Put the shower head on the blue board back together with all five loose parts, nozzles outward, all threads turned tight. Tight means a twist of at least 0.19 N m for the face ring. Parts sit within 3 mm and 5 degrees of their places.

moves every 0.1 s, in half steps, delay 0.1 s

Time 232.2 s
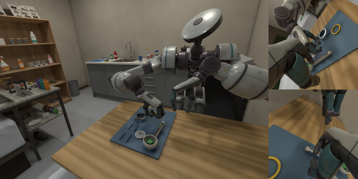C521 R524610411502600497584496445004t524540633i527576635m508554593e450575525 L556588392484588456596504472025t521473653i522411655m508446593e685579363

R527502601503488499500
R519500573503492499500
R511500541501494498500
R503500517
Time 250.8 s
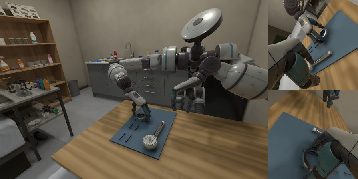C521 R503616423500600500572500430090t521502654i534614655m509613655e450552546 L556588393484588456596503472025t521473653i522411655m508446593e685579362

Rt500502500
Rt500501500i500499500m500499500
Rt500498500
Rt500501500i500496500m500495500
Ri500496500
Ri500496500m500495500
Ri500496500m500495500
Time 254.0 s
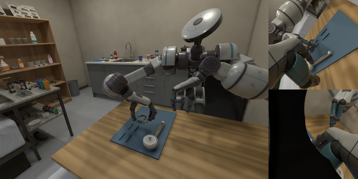C521 R507603394501600500599499515068t522509653i533599655m509597655e456586486 L556588392484588456596503472025t521473653i522411655m508446593e685579363

R514500416499426502500e525440363 L487514508497506501500
R514500416499426502500e528422370 L465536520492514502500
R513500418499426502500e535418377 L440560533489522502500
R514500421498430503500e539408387 L425574542486526503500
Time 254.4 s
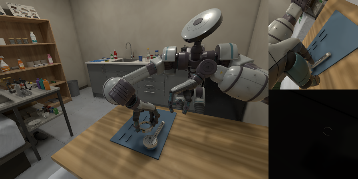C521 R509603377501600500578499562068t522509653i533599655m509597655e462573460 L549594396480586454593502463025t521473653i522411655m508446593e679583363

R512500424498434503500e539394401 L422576542483528503500
R510498442498448503500t499516499e532402425 L438560536486524503500
R505498463499468502500e522430455 L460540524491516503500
R504500483499484502500e511462479 L480520513
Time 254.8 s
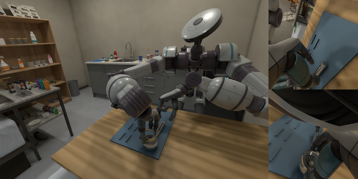C521 R511603365501600500551499586068t521509653i533598655m509597655e469555444 L536607403471581450586499449025t521473653i522411655m508446593e669591365

L492508504499504502500
hold
hold
R502502501 L500500500t500499500i500501500
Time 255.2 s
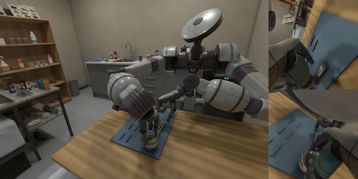C521 R511603364500600500548500588068t521509653i533598655m509597655e469553443 L535608403470581450585500448025t521473653i522411655m508446593e669591365

R508510505491500506500e490484512 L499502502500498500500t500498500i500502500
R512520510485500509500t501516499e480474527 L498506503t500494499i500506499m500500499
R510518511486500507500e482472524 L497512501500498500500t500498500i500502500m500499500
R504514505e490480515 L494516494t500497499i500504499m500500499
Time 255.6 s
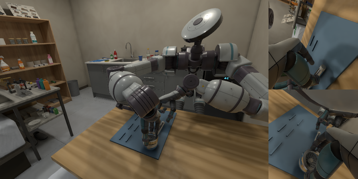C521 R513606366495600492548509587068t521509653i533598655m509597655e467549446 L535609404470581449586500449019t522469653i522415654m508446592e669592366

R499512497497500501500e498482503 L493522486t500501500i500499500m500500501
R499510494500500500500e501486498 L492526483
R498506496503500499500e503492495 L491524485
R498506499505500496500e504500493 L492520487
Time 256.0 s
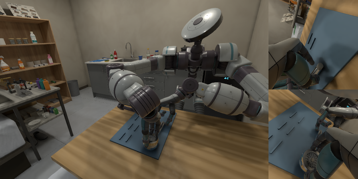C521 R513608365495600492548509587068t521509653i533598655m509597655e467546446 L533614401470581450586500449020t521470653i523414654m508446593e670594367

R499508497512500493500e511494483 L493514488
R499508497515500491500e515486481 L497510493
R501506496512500493500e513486484
hold
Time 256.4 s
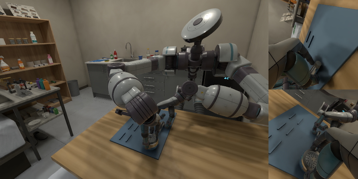C521 R513609365500600500548500587068t521509653i534598654m509596654e469544442 L532615399470581449586500449020t521470653i523414654m508446593e670595367

Rt502516500
hold
hold
R500502500500508500500 Lt500497500i500502500
R500502500500520500500t502518499 Lt500496500i500504500
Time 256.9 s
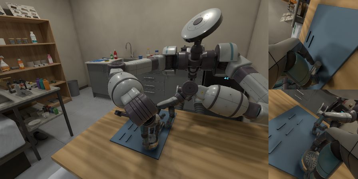C521 R513609365500600500549500587068t521509653i534598654m509596654e469544443 L532616399470581449586500449020t521470653i523414654m508446593e670595367

R500502500500546500500
R501502498500570500500e469506544 Lt500497500i500504500
R499500497501588498500 Lt500497500i501504500
R499500497501594498500e456502571
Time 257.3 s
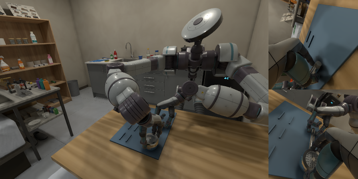C521 R513609365499600500576500565068t522509653i534598654m509596654e464546450 L532616399470581450586500449013t522465653i523418655m508446593e670595367

R499500497499598497500 Lt499497500i500504500
R498500496498598499500e454496589 Lt500497500i500504500
R497500498498598499500 L500502500t500497500i500504500
R497500498498598499500e461486592 Lt500501500i500504500
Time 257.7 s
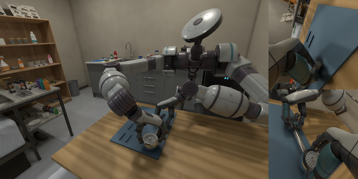C521 R513610364499600501600501503067t522509653i534598654m509596654e455545466 L532616400470581450586500449008t521463653i523423655m508446593e670595367

R497500498497596498500 Lt500497499i500503499m500500499
R497500498497592498500e475472575 Lt501491498i501508498m500500496
R498500499497582498500 Lt502485496i502512496
R498500499497574498500 Lt502485496i502512496m500500496
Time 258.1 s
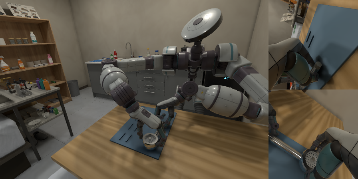C521 R513610363499600501585501448067t522509653i534598654m509596654e451542478 L532616400470581449586500449007t521463653i524425655m508446592e670595367

R498500499498568499500 Lt501485496i502513496m500500496
R498500499498566499500e495470526 Lm500500496
R498502499500566500500 Lt502485496m500500496
R498502499500566500500e498490511 Lm500500496
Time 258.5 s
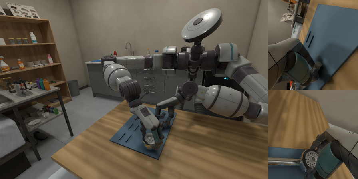C521 R512610363500600500545500411067t522509653i534598654m509596654e449535486 L532616399470581449586500449006t521461653i524425655m509445586e670596367

R498502499500568500500t500517499i499492499
R497502501499570502500 Lm500500496
R498502499499574502500
R498502499499582502500e511502457
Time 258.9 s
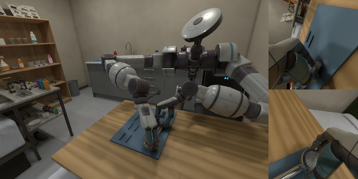C521 R512610363500600500499500400067t521509653i534598654m509596654e450536485 L532616400470581449586500449006t521461653i524425655m509445581e670595367

R497502501499590502500 Lm500499498e499500497
R497502501501596503500
R497502501502598501500
R499504502502598501500e540500402
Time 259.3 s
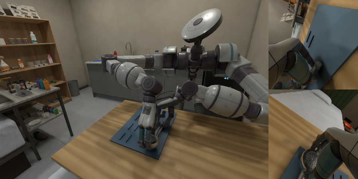C521 R511609363501600499447500415068t521509653i534598654m509596654e452535476 L532615399470581449586500449006t521461653i524425655m509444579e670595367

R501502503503598502500 L500500500
R501502503503598502500e550502401
R502504504503596502500e554486406
R503504502503592502500e560448412
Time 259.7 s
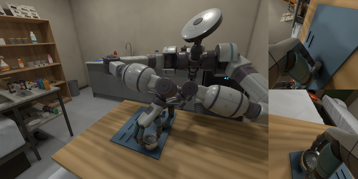C521 R511610364501600499403501475067t520509653i533598654m509596654e462534454 L532616399470581449586500449006t521461653i524425655m509444579e670595367

R503502502503582502500e558428426
R502502501504560501500t503517500m501492499e550434449
R500502500503534499500e531454470
R500502500503514499500
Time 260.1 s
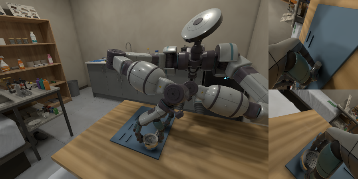C521 R511610365500600500403500525068t521509653i534598654m509596654e471522443 L532616399470581449586500449006t521461653i524425655m509444579e670595367

hold
hold
R500502500500500500500
hold
hold
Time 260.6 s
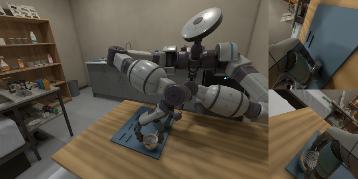C521 R511609365500600500404500528068t522509653i534598654m510596655e472521443 L532616399470581449586500449006t521461653i524425655m509444579e670594367

R501502498500502500500t501508500i499497500m500496499
R500502500500504500500t500499500i500501500m500500501
R500502500500504500500m500501500
R500502500500504500500e505490496
R501502498500498500500t501500500i500501500m500501499e509474497
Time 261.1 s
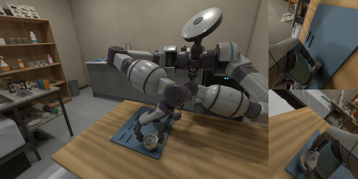C521 R511610365500600500405500530071t521507653i534599654m510598655e472521442 L532616399470581449586500449006t521461653i524425655m509444579e670594367

R502500497500488500500t500499500i500502500m500502500e510466499
R504500498500464500500t500495500i500506500m500506500
R506496494500436500500t500492500i500511500m500512500
R506500499500414500500t500494500i500510500m500514499
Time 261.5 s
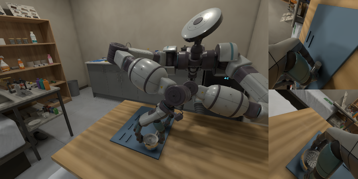C521 R511610364500600500401500514079t521504653i534604654m510603655e472516445 L532616399470581450586500449006t521461653i524425655m509444579e670595367

R503500499498404499500t500499500m499508500
R501498503498400499500t500502500e444502590
R498500503498400499500t500503500m500499500
R499498502498400499500t500503500e446510601
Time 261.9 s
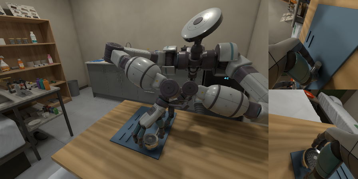C521 R512610364499600501414500450091t521501653i534612654m509613654e462516461 L532616399470581450586500449006t521461653i524425655m509444579e670594367

R497500501497400498500e453510601
R497498501497402498500
R496500502498406496500e467516583
R496498499498414496500
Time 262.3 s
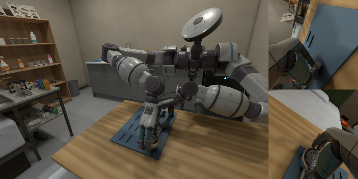C521 R512610364499600501458500409088t521503653i534612654m509612654e455518474 L532616400470581450586500449006t521461653i524424655m509444579e670595367

R497498498498426496500e488502540
R500502500499436497500
R499500497499442497500
R497500498499444497500
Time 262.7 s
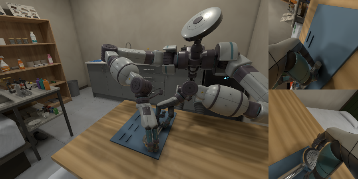C521 R512610364499600501511501401088t522503653i534612654m509612654e452518483 L532616400470581449586500449006t522461653i524425655m509444579e671594368

R497498498498444499500e491540506
R498498499498444499500e487568506
R497502501501442498500e488578500 Le498504499
R498500499501440498500
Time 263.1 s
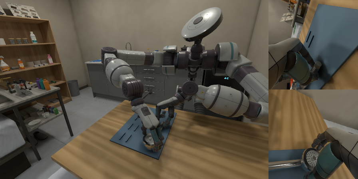C521 R512610364499600500549500413088t521503653i534612654m509612654e451525485 L532616400470581449586500449006t521461653i524424655m509444579e670594367

R499500497501436498500
R501500498501430498500
R500502500501420498500e516530443
R500502500501412498500
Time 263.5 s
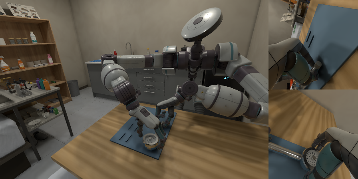C521 R512610364499600500586500448088t521503653i534612654m509612654e451537478 L532616399470581449586500449006t522461653i524425655m509444579e670595367

R502500497500406500500e532518415
R502502497502402501500
R502500497503398502500e549506396
R501502498503398502500
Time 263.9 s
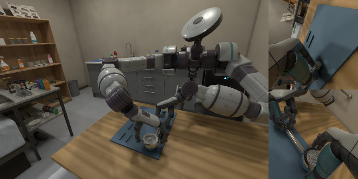C521 R512610364501600499599500512088t521503653i534612654m509612654e458541460 L532616399470581449586500449006t522461653i524425655m509444579e670594367

R501502498502400504500e554490406
R501502498502400504500e556480415
R503498499502398504500e555476424
R503498499502400504500
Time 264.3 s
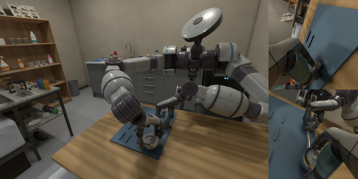C521 R512610364501600499574500568088t521503653i534612654m509612654e466540447 L532616399470581449586500449006t522461653i524425655m509444579e670595367

R503500499501404506500e544472448
R501502498499414504500e538452460
R500498500501438503500
R500498500502464504500
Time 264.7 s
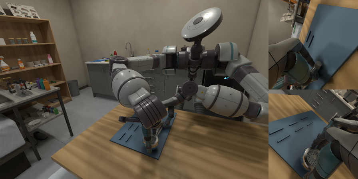C521 R512610364501600499510501599088t521503653i534612654m509612654e475532436 L532616399470581449586500449006t522461653i524425655m509444579e670594368

hold
R498500499501496503500
hold
hold
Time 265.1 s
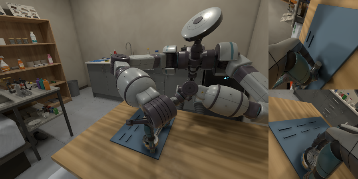C521 R512610364500600501500499600088t521503653i534612654m509612654e476532435 L532616399470581450586500449006t522461653i524425655m509444579e670594368

R500500500500502500500t500502500i500497500m500498500
R500498500500504500500t500505500i500494500m500495500
Rt500505500i500494500m500495500
Rt500505500i500494500m500495500
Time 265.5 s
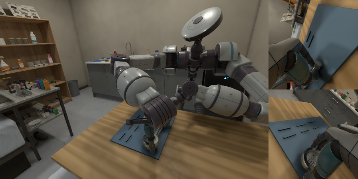C521 R512610364500600500501500600079t522507653i534607654m509608654e476532435 L532616399470581449586500449006t522461653i524425655m509444579e670594368

Rt500505500i500494500m500495500
Rt500505500i500494500m500495500
Rt500505500i500500501m500495500
Rt499500500i500499500m499500500
Rt500506500i500496500m500498500
